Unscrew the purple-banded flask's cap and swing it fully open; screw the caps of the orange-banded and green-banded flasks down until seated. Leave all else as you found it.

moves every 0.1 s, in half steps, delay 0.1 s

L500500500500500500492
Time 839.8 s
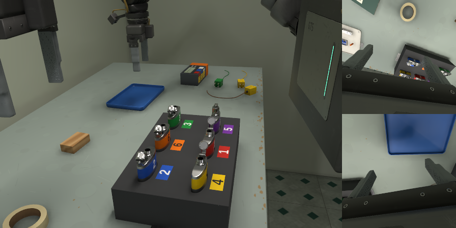C525 R475558479501600500514500599110e532475503 L454528340500600500514500599110e511459312

L513502511502512500500
L531506529504530502479
L556512550508552503500
L574516566510570503487
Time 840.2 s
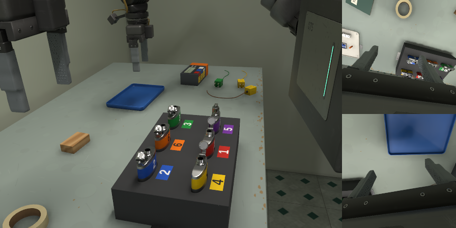C525 R475558479501600500514500599110e532475503 L457529343500600502527498596089e512459310

L583520575510580503500e517494468
L585520577510582503486e514494478
L587522579512584501500e508498485
L589522578512584501487e501502492
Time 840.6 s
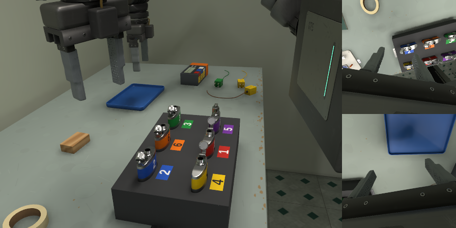C525 R475558479501600500514500599110e531475503 L474533358500600509573494568062e515457303

L589524576512584501500e494504503
L589524576512584501487e491504511
L587526577512584501500e488504521
L589530578512584501490e483506532
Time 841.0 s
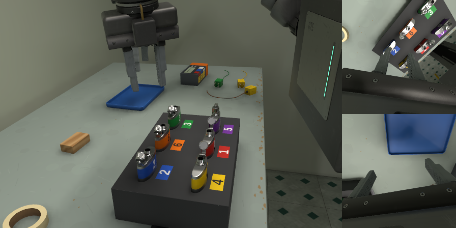C525 R475558479501600500514500599110e531475503 L491538373506599515598492517037e515458304

L589532576512584503500e480506540
L587534575512584503500e480508551
L585540573512584501500e479510561
L585546571512584501500e476514571
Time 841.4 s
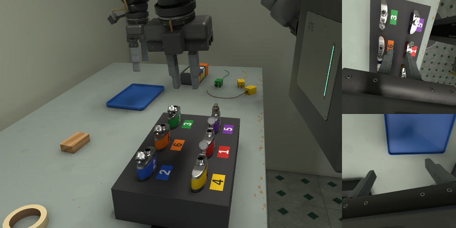C525 R475558479501600500514500599110e531475503 L508544388513598517592495460027e512459312

L571550558512576501500e476518569
L551552543510562501500
L529542523506542499500
L511522509504520500500
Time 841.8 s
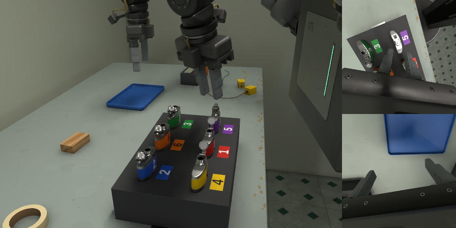C525 R475558479500600500514500599110e531475503 L521554398520597515562499422027e507462325

hold
hold
hold
L499516506
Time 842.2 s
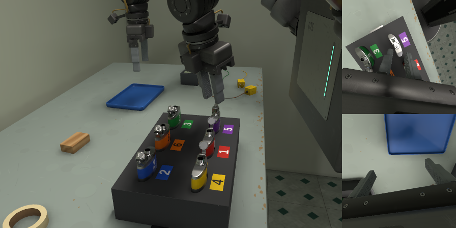C525 R475558479500600500514500599110e532475503 L522556399521597515558500419027e506463328

L497532512
L499538512
L503530508500498500494
L504524504
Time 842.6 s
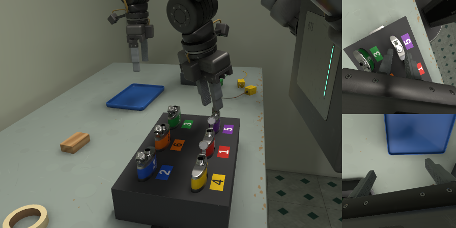C525 R475558479501600500514500599110e532475503 L521561401521597515559500419027e504466331

L504516502500500500483
L502508502
L502506500
hold
L502506500500492500494
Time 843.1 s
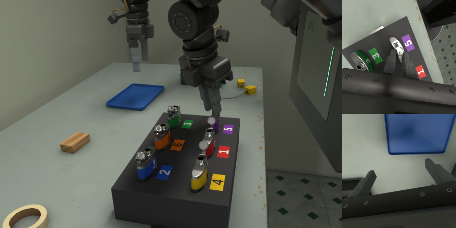C525 R475558479500600500514500599110e531475503 L522564401521596516559500419015e502468332

L504506498498450500500e503496490
L506506497498404500500
L508504497500376500500e513482494
L508504499500370500500e524472515
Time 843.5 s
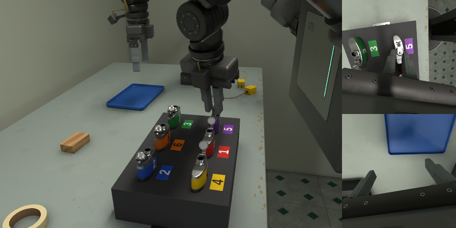C525 R475558479501600500514500599110e531475503 L522564401512597523587501451014e503467330

L508504499498372498500e537462542
L508504501498380498510e545458559
L504504502500420498500
L502504500500472498506
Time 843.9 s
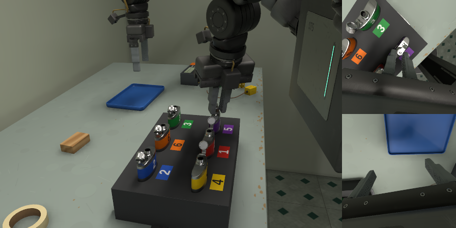C525 R475558479500600500514500599110e532475503 L524564401491596525595501532014e510460336

L498504500500540498500
L494500499500594498500e460536450
L494500499500622498500
L494500499500628500500
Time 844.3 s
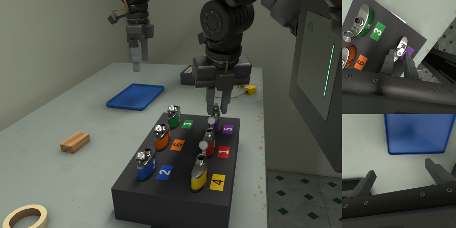C525 R475558479501600500514500599110e532475503 L523564400504597525599500487020e505465331

L496500502500630500500e479524496
L494500505500622500495
L496500504500582500500
L500500502500528502494
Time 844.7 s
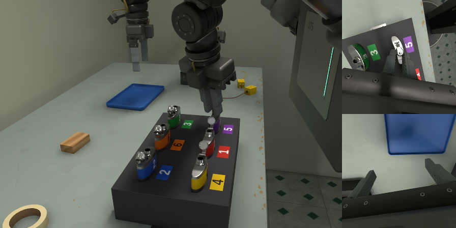C525 R475558479501600500514500599110e531475503 L522564401520597516565499424016e502468331

L504500498500458502500e503496488
L506500497500406502500
L506500497502376500500e513484487
L508500497500372500500
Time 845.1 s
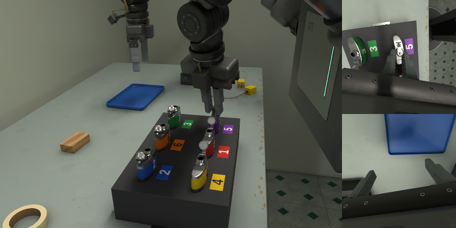C525 R475558479501600500514500599110e531475503 L523564401512597523587501451015e502468330

L508500499500372498500
L506500499500380498510e546456553
L504500500500420498500
L502500500500472498506
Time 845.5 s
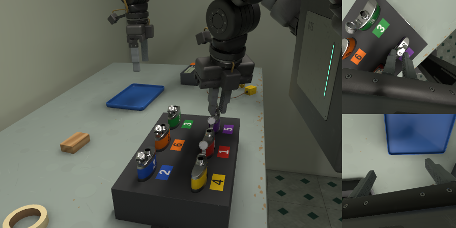C525 R475558479501600500514500599110e531475503 L524564401490596524593501536022e511459338

L498500500500542498500
L494500499500594498500
L492500497500622500500e458542448
L494500499500630500500e470534469
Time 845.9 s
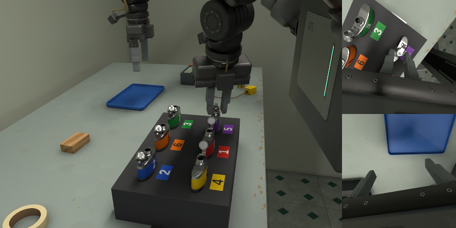C525 R475558479501600500514500599110e532475503 L523564401501597526600500499021e507463334

L496500502500632500500
L497500506500622500495
L496500504500580500500e498502520
L500500500500528500495
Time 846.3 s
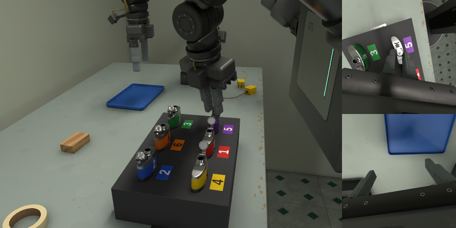C525 R475558479500600500514500599110e532475503 L522564401520597517565500424016e502469331

L504500498500460502500
L506500495500406502495e503494477
L506500497500376500500
L508500497500370498500e525470511
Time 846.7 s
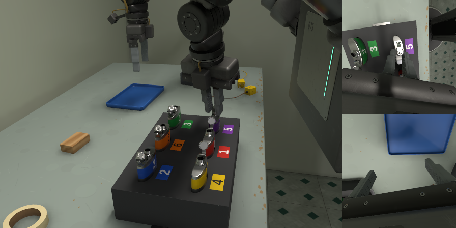C525 R475558479501600500514500599110e532475503 L523564401512597523587501450015e502468330

L508500499500370498500e538458538
L506500499500380498510e546454555
L504500500500420498500
L502500500500474498506
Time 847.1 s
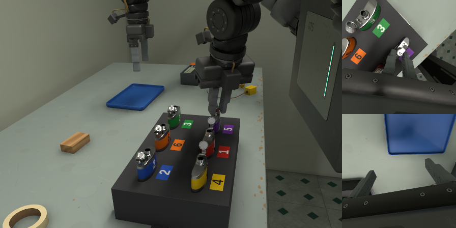C525 R475557479500600500514500599110e531475503 L524564401491597525595501533022e509461336

L498500498500542498500
L494500499500594498500
L492500499500622500500e458544448
L494500501500628500500e470534469
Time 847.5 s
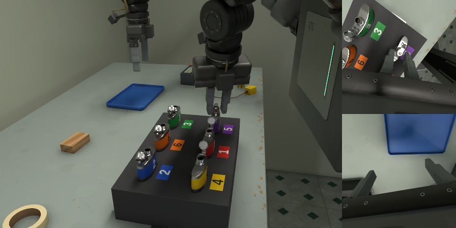C525 R475558479501600500514500599110e532475503 L523564401504597526599500487021e504465331

L496500502500630500500
L496500504500624500495e490514517
L496500502502582500500
L500500500500528500496
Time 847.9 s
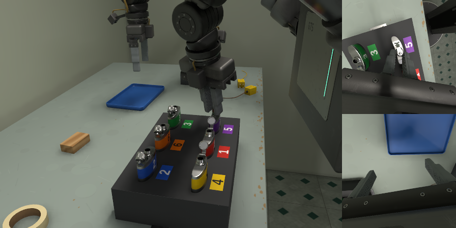C525 R475558479500600500514500599110e532475503 L522564401520597516565500424016e502469331

L504500500500458502494
L506500497500406502500e504492481
L508500497500376500500
L508500497500370498500e523470511
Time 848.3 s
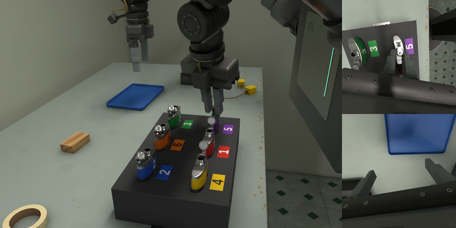C525 R475557479501600500514500599110e531475503 L523564401512597523587501451015e502468330

L508498499500372498500e538460536
L506498501500380498510e546456553
L504500502500420498500
L502500500500472498506
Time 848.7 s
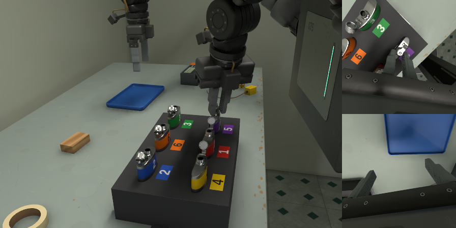C525 R475558479501600500514500599110e531475503 L524564401491597525595501532020e509461336

L498500498500542498500
L494500497500594498500
L492500499500622500500e458542448
L494500501500628500500e471532471
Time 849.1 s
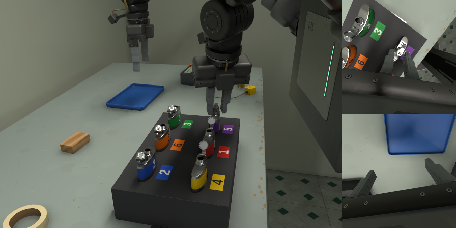C525 R475558479500600500514500599110e532475503 L523564400501597525600500498021e506464333

L496500504500630500500
L496500504500622500495e490514515
L496500502502582500500
L500500500500536500500
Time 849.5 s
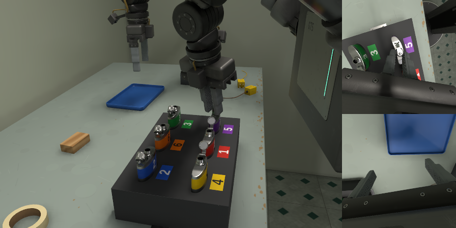C525 R475558479500600500514500599110e532475503 L522564401520597517565500424016e502469331

L502500500500508500500
hold
hold
L504500498500450500496
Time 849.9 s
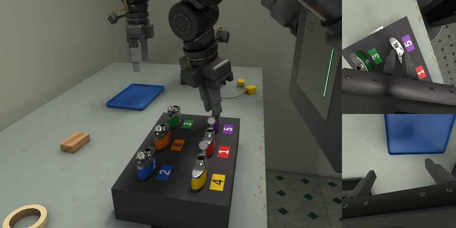C525 R475558479501600500514500599110e532475503 L522564401521597515559500419016e502469333

L504500496500402502494e505492477
L506498495500374500494
L506498495500372500500e525468511
L506498497500370498500
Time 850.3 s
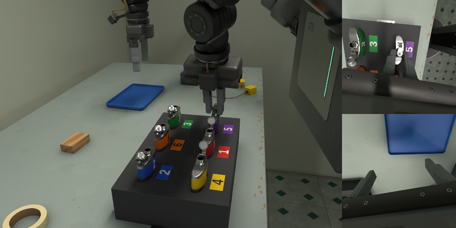C525 R475557479500600500514500599110e532475503 L523564401507596525596500471015e503468330

L506498497500378498510
L504498498500420498500e539466542
L502498498498472498503
L498500498498542500500
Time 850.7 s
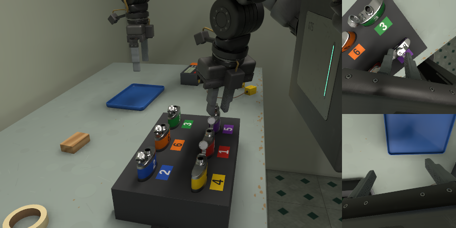C525 R475558479501600500514500599110e531475503 L524564401490596524593500538025e510460338

L494500499500594500500
L492500499500624500500
L494500501500628500500e466538470
L496500504500630500500
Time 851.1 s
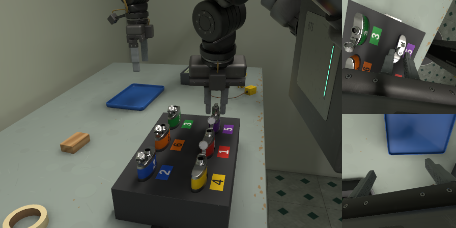C525 R475558479501600500514500599110e532475503 L523564400506597525597500476021e504466331

L496500504500622500495e492512517
L496500502500582500500
L500500500500528500496
L504500498500460500500
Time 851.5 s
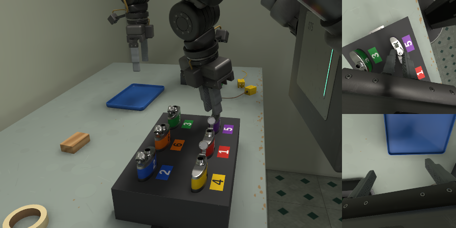C525 R475558479501600500514500599110e532475503 L522564401521597515560500420015e502469332

L506500495500406502495e504494479
L506500497500376500500e515482490
L508500497500372498500
L508500499500370498500
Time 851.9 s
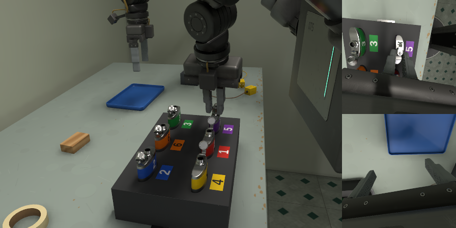C525 R475558479501600500514500599110e531475503 L523564401507597525596501471015e503468330

L506500499500380498510e544456555
L504500500500418498500
L502500500500472498505
L498500500500542498500
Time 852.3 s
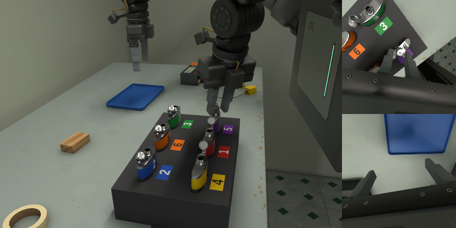C525 R475558479500600500514500599110e531475503 L524564401490597524592500538025e510460338

L494500499500596498500
L492500499500622500500e458542450
L494500499500628500500e473532471
L496500502500630500500
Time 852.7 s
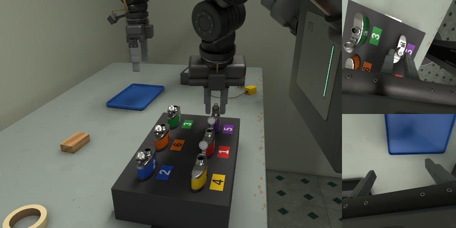C525 R475558479501600500514500599110e532475503 L523564400506597525597500477021e504466331

L496500504500622500495
L496500504500582500500
L500500500500528500496e503496510
L504500498500458502500
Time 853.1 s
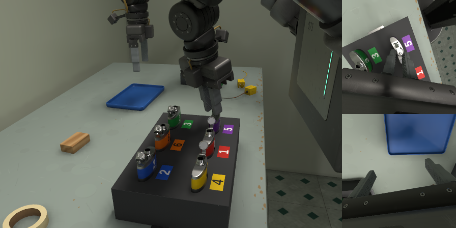C525 R475558479501600500514500599110e532475503 L522564401521597515560499420015e501470332

L506500495500406502495e506490479
L506500497500378500500
L508500497500372498500e523472511
L508500499500370498500e536460536
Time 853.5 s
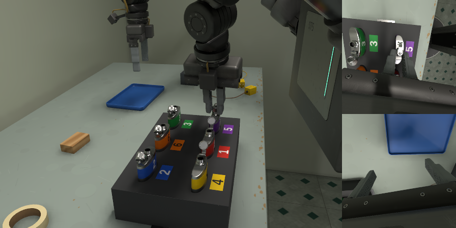C525 R475557479501600500514500599110e531475503 L523564401507597525596501471015e502468330

L506500499500380498510e546454553
L504500500500420498500
L502500500500472498503
L498500498500542498500
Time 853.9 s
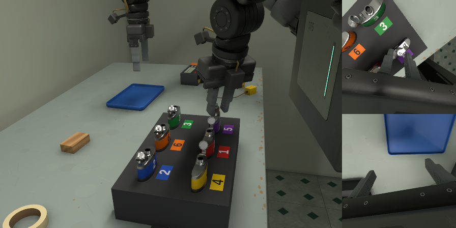C525 R475558479500600500514500599110e531475503 L524564401490597524592500538025e510460338

L496500498500596498500
L494500499500624500500e458544448
L494500501500628500500
L494500503500630500500e481524496
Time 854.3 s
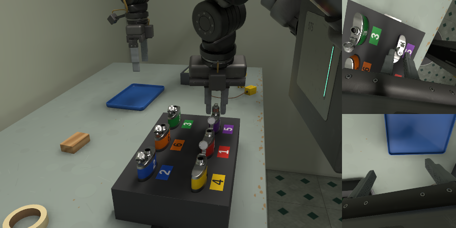C525 R475558479501600500514500599110e532475503 L523564400506597525597500476020e504466331

L496500504500622500495
L496500502500582500500
L500500500500528500494
L502500498500458502500
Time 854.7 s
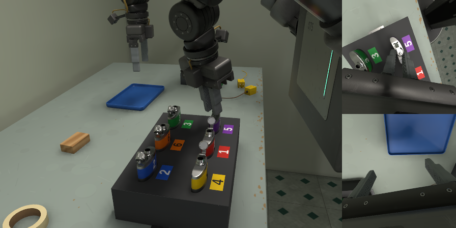C525 R475558479501600500514500599110e532475503 L522564401521597515560499420015e501470332

L506500495500406502500e505492477
L506500497500378500500
L508500497500372498500e526468513
L508500499500372498500e537458538
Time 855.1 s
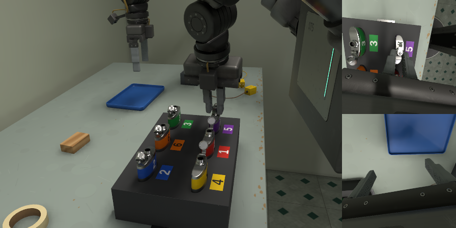C525 R475558479501600500514500599110e532475503 L523564401507597525596500471015e502468329

L508500499500380498510e544454555
L504500500500420498500e533470543
L502498500500472498500
L498500498500542498500
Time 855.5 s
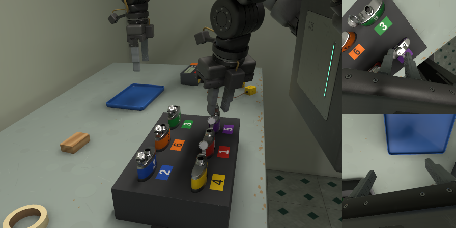C525 R475558479500600500514500599110e531475503 L524564401490596524593500538025e510460338

L494500499500594498500
L492500499500624500500e458546448
L494500501500630500500e471534471
L496500502500630500496
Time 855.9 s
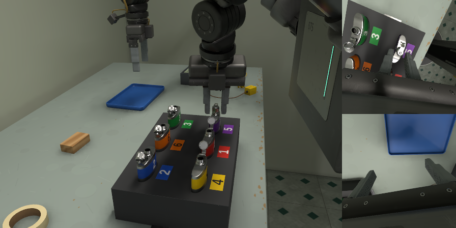C525 R475558479501600500514500599110e532475503 L523564400509597524594500466025e502468329

L497500506500622500491
L496500502500580500500e500504520
L500500500500528500496
L502500498500458502500
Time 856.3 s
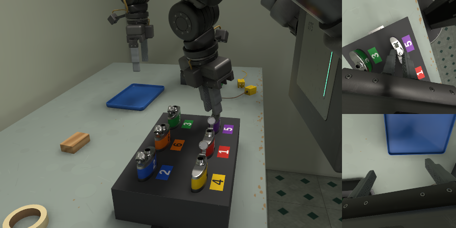C525 R475558479501600500514500599110e532475503 L522564401522596515560499420015e501470332

L506500495500406502495e504492479
L506500497500378502500
L508500497500372498500e523470511
L508500499500370498500e536460536
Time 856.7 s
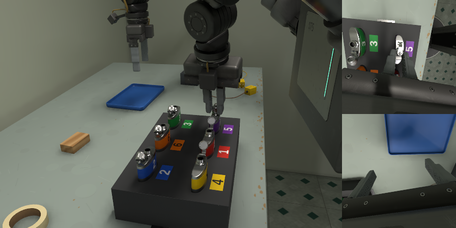C525 R475557479501600500514500599110e532475503 L523564401507597525596501471015e502468329

L506500499500380498510e544456553
L504500500500420498500
L502498500500464498500
hold
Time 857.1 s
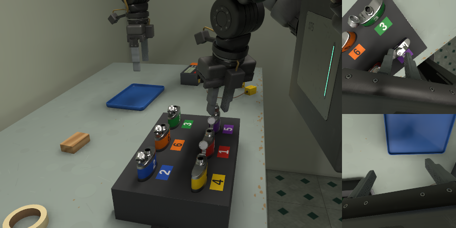C525 R475558479500600500514500599110e532475503 L524564401490596524592500538025e509461338

L500500498
L500500500500500500491
hold
L500500500
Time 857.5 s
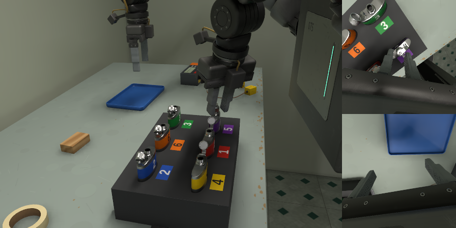C525 R475558479501600500514500599110e531475503 L524564401490597524592500540022e510460338

hold
hold
L498500498500550500504
L496500498500600500500
L494502501500626498500e456546449
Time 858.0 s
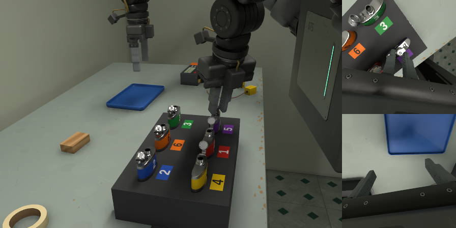C525 R475558479500600500514500599110e531475503 L524564401492597524595501530016e508462336

L494502501500630500500
L496500504500630500500e482522498
L497498506500622500496
L496500504500582500500
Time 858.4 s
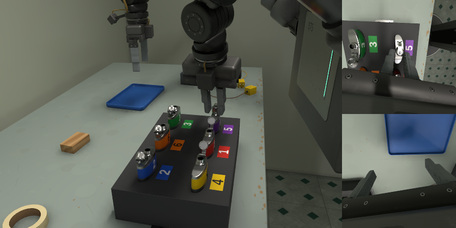C525 R475558479501600500514500599110e532475503 L523564401514597521584500446020e501469329

L498500500502528500492
L502500498502458502500
L506500495500404502500e506492479
L507500495500376500500
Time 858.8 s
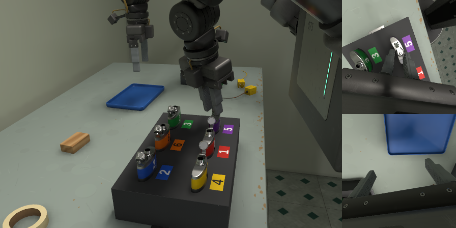C525 R475558479501600500514500599110e531475503 L522564401519597518568500426020e501470331

L508498497500372500500e526468513
L508498499500372498495e539456538
L508498501500380498500
L506498501500420498510
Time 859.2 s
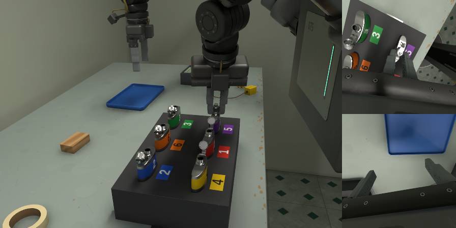C525 R475558479501600500514500599110e531475503 L523564401498597526600501504015e505465333

L502498500500474498505
L498498500500542498500
L496500498500594498500e462538448
L494502499500624498500
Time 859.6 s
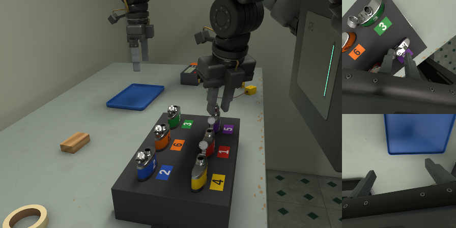C525 R475558479500600500514500599110e531475503 L524564401492597524596500529020e508462336

L492502499500630500500e468538467
L494500503500630500500e479524494
L496498504502622500496
L498500504502582500500
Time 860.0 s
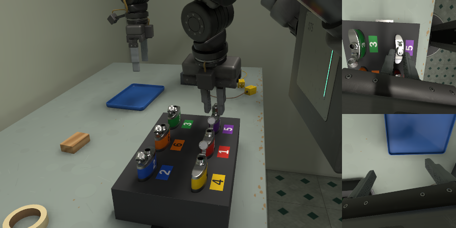C525 R475558479501600500514500599110e532475503 L522564401514597521584500446020e501469330

L500500500500528500495
L502500498500458502500e503494492
L504500496500404502495
L506500497500378500500e513482488
